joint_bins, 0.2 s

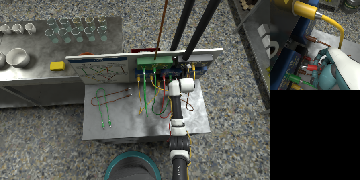R joints 39 23 71 9 -92 104, 595 -446 1009, 49 37 -79, -15 -86 -50, 3, tips 16 34 106, 22 58 108, 6 46 62, -11 43 56, -22 42 51. Torso joints 444. Base. Camera 240 -90 2003, 35 -8 -93, -23 -97 -1

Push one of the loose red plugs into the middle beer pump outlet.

128 128 128 128 128 128 0 128 128 128 128 128 128 128 128 128 128 128 128 128 128 128 128 128 128 128
